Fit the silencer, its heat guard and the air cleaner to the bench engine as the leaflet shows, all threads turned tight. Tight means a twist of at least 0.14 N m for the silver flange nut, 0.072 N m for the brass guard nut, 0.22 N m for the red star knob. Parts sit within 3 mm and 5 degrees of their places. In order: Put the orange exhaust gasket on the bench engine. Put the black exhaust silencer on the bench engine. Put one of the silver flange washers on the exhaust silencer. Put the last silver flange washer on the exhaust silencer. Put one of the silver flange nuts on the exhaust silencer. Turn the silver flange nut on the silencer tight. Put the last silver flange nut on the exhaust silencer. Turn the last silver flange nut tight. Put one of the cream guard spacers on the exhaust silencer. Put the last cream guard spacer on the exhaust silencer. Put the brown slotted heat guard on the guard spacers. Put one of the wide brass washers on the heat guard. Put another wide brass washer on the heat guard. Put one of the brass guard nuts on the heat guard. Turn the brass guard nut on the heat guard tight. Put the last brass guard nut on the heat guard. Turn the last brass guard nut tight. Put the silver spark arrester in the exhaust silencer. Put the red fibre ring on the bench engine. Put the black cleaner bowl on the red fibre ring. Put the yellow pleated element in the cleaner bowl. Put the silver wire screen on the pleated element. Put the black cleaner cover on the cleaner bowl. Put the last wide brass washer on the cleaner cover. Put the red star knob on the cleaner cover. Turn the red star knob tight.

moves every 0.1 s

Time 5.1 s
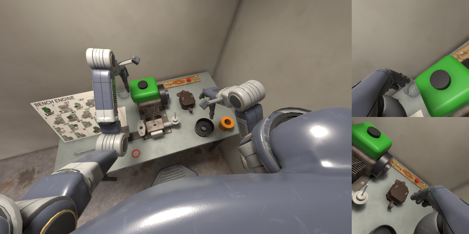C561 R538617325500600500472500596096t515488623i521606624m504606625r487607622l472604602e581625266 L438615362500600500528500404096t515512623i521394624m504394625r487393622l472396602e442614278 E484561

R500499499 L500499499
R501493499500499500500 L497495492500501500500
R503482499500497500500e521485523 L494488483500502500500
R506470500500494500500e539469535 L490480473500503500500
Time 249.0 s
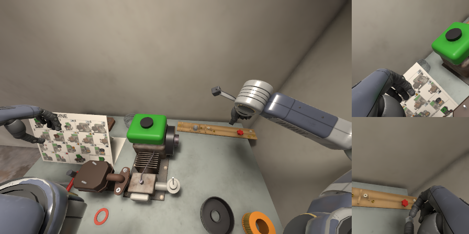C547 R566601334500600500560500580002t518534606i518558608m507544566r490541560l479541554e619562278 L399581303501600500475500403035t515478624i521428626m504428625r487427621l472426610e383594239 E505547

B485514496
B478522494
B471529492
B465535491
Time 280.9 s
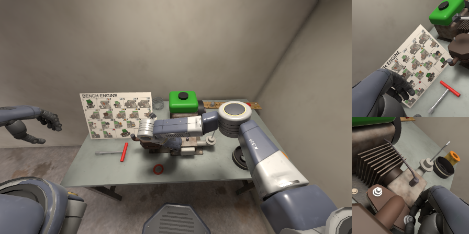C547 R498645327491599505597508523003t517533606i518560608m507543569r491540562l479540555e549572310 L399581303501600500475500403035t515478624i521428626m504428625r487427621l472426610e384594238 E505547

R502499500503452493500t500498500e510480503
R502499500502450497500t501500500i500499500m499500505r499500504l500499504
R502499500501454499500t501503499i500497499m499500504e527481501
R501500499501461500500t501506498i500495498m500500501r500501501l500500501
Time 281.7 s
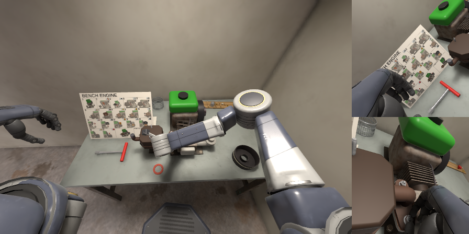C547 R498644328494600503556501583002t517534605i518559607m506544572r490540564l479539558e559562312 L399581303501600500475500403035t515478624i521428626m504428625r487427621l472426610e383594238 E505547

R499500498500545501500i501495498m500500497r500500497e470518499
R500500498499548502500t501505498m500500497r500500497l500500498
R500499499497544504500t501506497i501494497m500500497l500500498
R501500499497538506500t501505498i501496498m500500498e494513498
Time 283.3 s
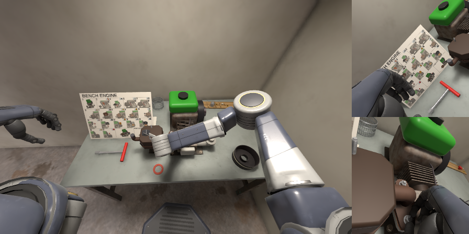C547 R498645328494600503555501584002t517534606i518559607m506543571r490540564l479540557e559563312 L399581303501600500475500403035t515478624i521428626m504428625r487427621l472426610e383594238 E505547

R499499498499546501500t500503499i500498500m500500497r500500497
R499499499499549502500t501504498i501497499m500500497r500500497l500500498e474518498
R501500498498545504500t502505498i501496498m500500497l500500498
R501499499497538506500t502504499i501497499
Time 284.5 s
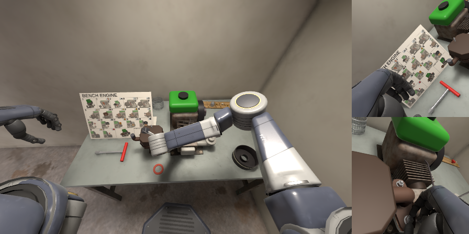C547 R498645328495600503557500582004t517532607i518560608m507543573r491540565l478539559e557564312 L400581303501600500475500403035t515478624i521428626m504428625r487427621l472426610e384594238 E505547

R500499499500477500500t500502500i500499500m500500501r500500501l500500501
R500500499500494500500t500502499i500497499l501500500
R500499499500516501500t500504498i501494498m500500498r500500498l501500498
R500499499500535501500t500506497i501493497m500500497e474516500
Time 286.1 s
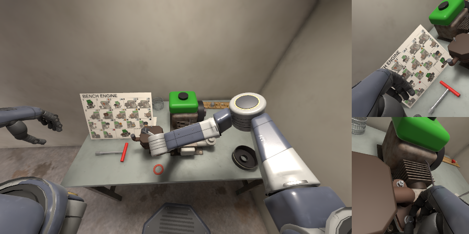C547 R498646328494600503558501582004t518533606i518560608m507543573r490540565l479539559e557565312 L399582303501600500475500403035t515478624i521428626m504428625r487427621l472426610e384595238 E505547

R501499499500476500500t501506496i501494496m500500497r500500497l501500497
R500499499500494500500t500506497l501500497
R499499499500517501500t500506498i501493497m500500497r500500497e487504501
R499499498500536501500m500500497r500500497l500500498
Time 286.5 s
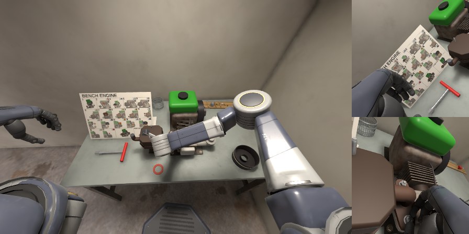C547 R498645328494600503555501583002t517534605i519559607m507543569r491540562l479539556e559563312 L399581303501600500475500403035t515478624i521428626m504428625r487427621l472426610e383594238 E505547

R499499498499545501500m500500497l500500498e471519499
R500500499498548502500t501507497m500500497r499500497l500500498
R500500499498545504500m500500497l500501498e483518497
R501499499498538506500t502505498i501495498r500500498
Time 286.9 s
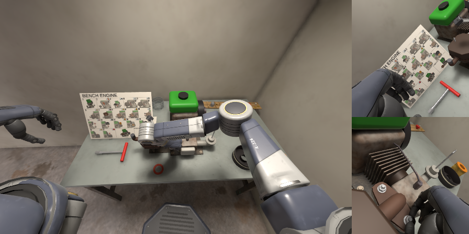C547 R498645328493600505593505537002t517534606i519559607m507543566r490540559l479539554e549571311 L399581303501600500475500403035t515478624i521428626m504428625r487427621l472426610e384594239 E505547

R501500499498527506500t500502499i500498499m500500501r501500500l501500500
R501500499499516504500t500499500i500501500r501500502l500499501
R501500499500508501500t500498500i500502500
R501499499500503500500t500497501i500503500
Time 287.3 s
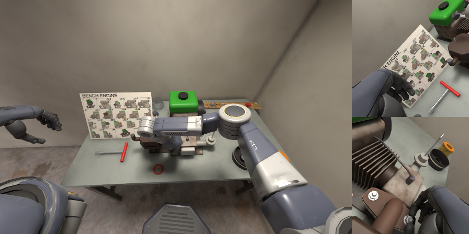C547 R498645327489599506599511510004t516533606i519560608m507543567r491540560l479539554e549575310 L399581303501600500475500403035t515478624i521428626m504428625r487427621l472426610e384594238 E505547

Rt501498500
Rt500499500
Ri500501500m500500503r499500502l501500502
R501500499t501500500m500500505l500500503
Rt501500500m500500506l500500503
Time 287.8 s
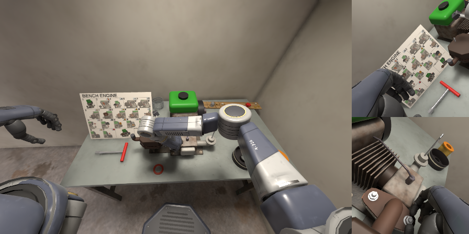C547 R498645327489599506599511510006t517531606i518562608m507543570r490540562l479539556e549575310 L399581303501600500475500403035t515478624i521428626m504428625r487427621l472426610e384594238 E505547

R502500499r500500502l500500503
R502500499i499501500r500500502
Rr500500502
Rr500500502l500500501
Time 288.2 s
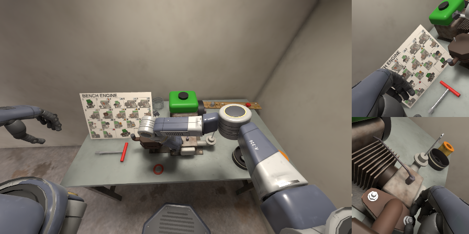C547 R498645327489599506599511510007t518531606i518563608m507543573r490540564l479539559e550575310 L399581303501600500475500403035t515478624i521428626m504428625r487427621l472426610e384594238 E505547

hold
R501500499500489498500e498493501
R501500499502470493500
R501499500503456492500e502484502
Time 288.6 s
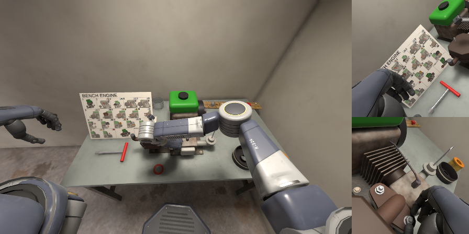C547 R498645327492600505595506531007t518531606i518563608m507543573r490540565l478539559e549572310 L400581303501600500475500403035t515478624i521428626m504428625r487427621l472426610e384594238 E505547

R501499500503451495500
R502499500502452498500t500504500i501495500m499500501r500500501e525479503
R502499499500457500500
R502499499500469500500t500502500i500499500
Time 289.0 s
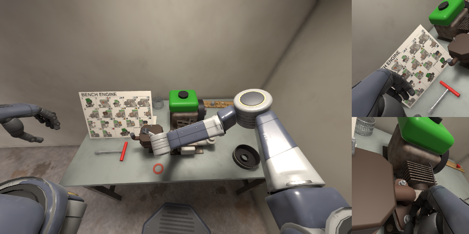C547 R498643328494600503551501586003t518533606i518560608m506543574r490540566l478539559e559562312 L400579303501600500475500403035t515478624i521428626m504428625r487427621l472426610e383593239 E505547

R501499500500485500500t500501499i500500499m500500499r500500499e512492500
R500500499500505500500t500504497i500497497m500500497r500500497l501501498
R499500499500527501500t500502498i500498498e480510501
R499500498500542501500m500500497r500500497l501501497
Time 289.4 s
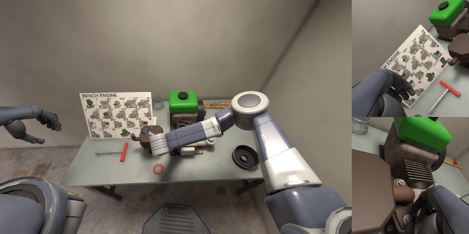C547 R498644328494600504562501579002t517534605i518560606m506543571r490540564l479540557e557563312 L399580303501600500475500403035t515478624i521428626m504428625r487427621l472426610e384594239 E505547

R500499499499548501500m500500497r500500497e471521498
R500499499498547503500t501503499i500498500m500500497r500500497l500500498
R502500499497542505500t502504499i501497499m500500497r500500497l500500498e490516497
R503500498497532506500t501502500i500499500m500500499r500500499l500500499
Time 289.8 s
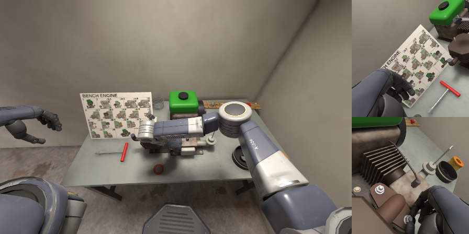C547 R498645328492600505595506530002t517535605i518559606m506543568r490540561l479540555e550573311 L400581303501600500475500403035t515478624i521428626m504428625r487427621l472426610e384594238 E505547

R502500499499521505500t500499500i500501500m500500502r500500502l500500501
R502501500501501500500t499498500i499502500r500500502
R502500500502475494500t500498500e497488502
R502500500503457492500i500501500
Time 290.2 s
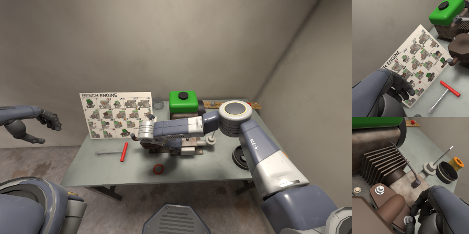C547 R498645328492600505595506531004t517533605i518561606m506543570r490540562l479540556e549572311 L400581303501600500475500403035t515478624i521428626m504428625r487427621l472426610e384594238 E505547

R502500500502450495500e516480503
R502499500501452498500t501500501i500501501m500500504r500500504l500499504
R502499500501457500500t501502500i500498500m500500503r500500503l500499503e526481501
R501499499501469500500t501505499i500495499m500500499r500501499l501500500
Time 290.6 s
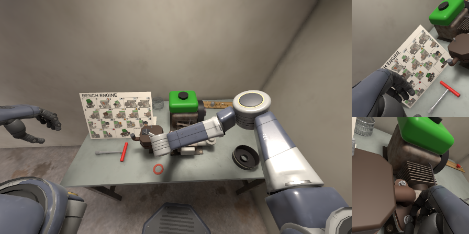C547 R498645328494600503546500589004t518533606i518561607m506543573r490540565l479539559e558563312 L399581303501600500475500403035t515478624i521428626m504428625r487427621l472426610e383594239 E505547

R501499499500485500500t501508497i501493497r500500497
R500500499500505500500m500500497l501501497
R500500499500527500500i501494498m500500497r500500497l500500498
R499500499500541501500m500500497l500500498e473517500
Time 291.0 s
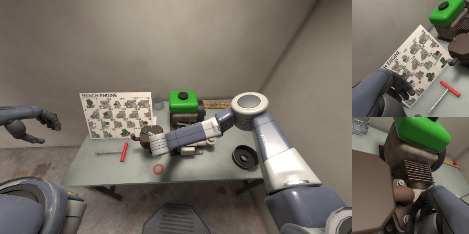C547 R498645328494600504562501579002t518535605i518559607m506543569r491540561l479540556e558565312 L399581303501600500475500403035t515478624i521428626m504428625r487427621l472426610e384594239 E505547

R500500499499548501500t501507498m500500497r500500497l500500498
R500500499498548503500t501507497m500500497r499500497l500501498e478519497
R501500499497543506500t501508497i501494497m500500497l500501498
R501500499498533507500t501504498i501497498m500500499r500500499l500500499
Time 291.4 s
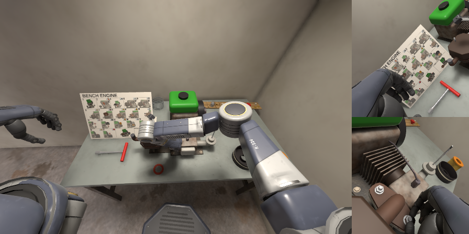C547 R498645327491599505597508525002t517534606i518559607m506543565r490540558l478541553e550572311 L400581303501600500475500403035t515478624i521428626m504428625r487427621l472426610e384594239 E505547

R502500499499521505500t501500500i500499500m500500502r501500502l500499501
R502500500500501500500t501498499i500502500r501500502l500500501e499499500
R502500500502475494500t500497500i499503500l500500501e498489501
R502500500503458492500t500498500
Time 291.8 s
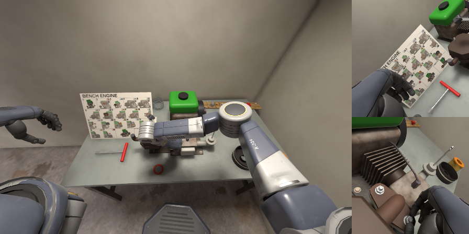C547 R498646328493600505592504540005t517532606i518561607m506543567r491540560l478540554e550573310 L400582303501600500475500403035t515478624i521428626m504428625r487427621l472426610e384595238 E505547

R501500500502451495500t500499500e514481503
R501500500502452498500t501501500m500500507r499500506l501499506
R502499500501456500500t501503499i501497499m500500506r499500505l501499505e528481501
R502499499500468500500t500502501i500500501m500501506r499500505
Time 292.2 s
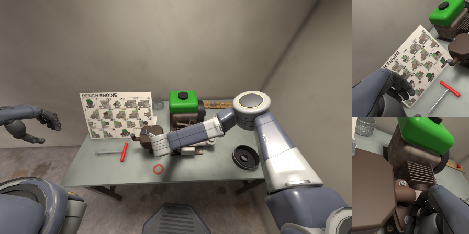C547 R498645328494600503551501586005t518532606i518561607m506543572r490540564l479539558e559564311 L400581303501600500475500403035t515478624i521428626m504428625r487427621l472426610e384594238 E505547

R501499499500485500500t500503499i500498499m500501501r500501501
R500499499500506500500t500505498i500496498m500500497r500501498l500500498
R500499499500527500500t500503499i500496499r500500497e480510501
R499500499500541501500i500498500m500500497r500500497l501500497
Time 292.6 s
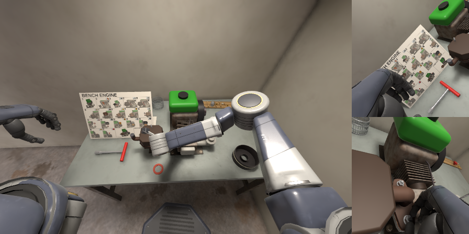C547 R498644328494600504562501579002t517534606i518559607m506543571r490540563l479539557e558563312 L399580303501600500475500403035t515478624i521428626m504428625r487427621l472426610e383593239 E505547

R499500499499548501500t501503499m500500497r500500497e471520498
R500500498498547503500t502504498i501498499m500500497r500500497l501501498
R501500499497542506500t502505498i500497499m500500497r500500497l500500498e491516497
R502500499498533506500t501502499i500498499m500500499r500500499l500500499
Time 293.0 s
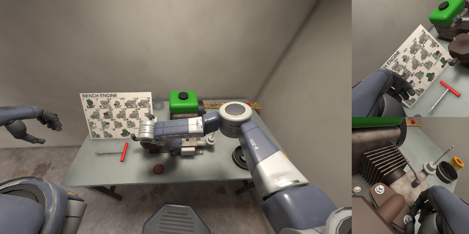C547 R498645328491599505596508525002t517534606i518559607m506543567r490540560l479540555e550573311 L399582303501600500475500403035t515478624i521428626m504428625r487427621l472426610e384594238 E505547

R502500499499522504500t499500500i499500500m500500502r500500502l500499501
R502500500500501500500t500498500i500502500r500500502
R502500500502475494500i500503500e499488502
R502500500503457493500
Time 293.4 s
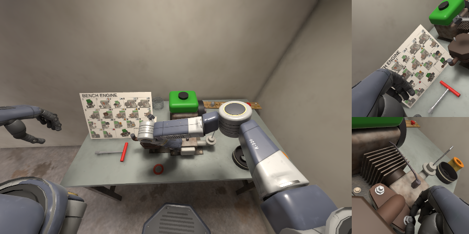C547 R498644328493600505592504539005t516532606i518561607m506543569r490540562l479539556e549572311 L400581303501600500475500403035t515478624i521428626m504428625r487427621l472426610e384594238 E505547

R502500500502450495500e517480503
R502499500501452498500t501500500m500500505r500500504l500500504
R502500500501457500500t501503499i500498500m500500504r500500503l500500503e527481501
R501500499501469500500t501506498i500495499m500501500r499501500l500501500
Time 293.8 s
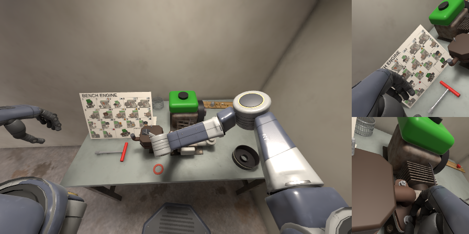C547 R498645328494600503546500589004t517533606i518561607m506543573r490540565l479539559e559563312 L399581303501600500475500403035t515478624i521428626m504428625r487427621l472426610e383594238 E505547

R500499499500485500500t501508497i501493498m500500497r500500497l501500497
R500499499500506500500m500500497r500500497l501501497
R500499499500527500500t501506498i501494498m500500497r500500497l501501498
R500499499500541501500t501507497i501494497m500500497r500500497l500500498e473516500
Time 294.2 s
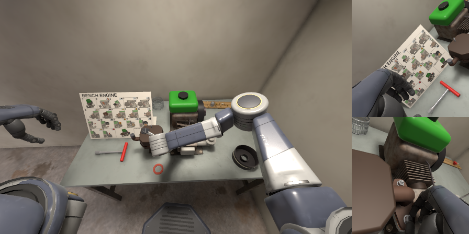C547 R498645328494600503555500583001t516535605i519559607m506544569r490540561l479540555e558565312 L399581303501600500475500403035t515478624i521428626m504428625r487427621l472426610e383594239 E505547

R500500499499548502500m500500497l500500498
R500500499498547503500t502508497m500500497r500501497l500500498e478519497
R501500500497542505500
R501500500498533506500t501504498i500497499m500500499r500500499
